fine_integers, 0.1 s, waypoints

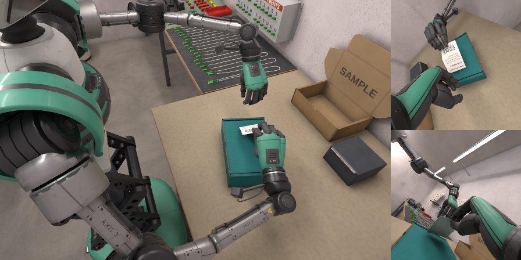R 496 -158 156, 29 86 -41, 13 39 91, 0, tips 15 40 124, 21 50 125, 5 53 125, -12 49 122, -27 49 109. L 547 6 140, 2 18 -98, 8 98 18, 15, tips 15 -31 125, 21 -62 125, 4 -61 126, -13 -62 122, -27 -64 109. Base. Camera 189 -517 693, 20 62 -76, 94 -34 -4
49598,-15817,15572,3963,24664,15916,0,1475,3980,12417,2143,5043,12538,463,5301,12460,-1190,4944,12156,-2729,4869,10947,54691,559,14032,1269,31129,2820,1511,1539,-3140,12465,2082,-6156,12537,439,-6146,12556,-1285,-6210,12188,-2742,-6440,10910,0,0,0

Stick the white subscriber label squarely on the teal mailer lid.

49263,-16650,15411,3392,24998,16021,118,1459,4595,12217,2080,4604,12356,403,5086,12342,-1185,4904,12110,-2710,4964,10947,54697,559,14025,1297,31109,2857,1500,1549,-3143,12469,2080,-6162,12540,438,-6071,12460,-1286,-6203,12191,-2723,-6557,10903,37,-14,2
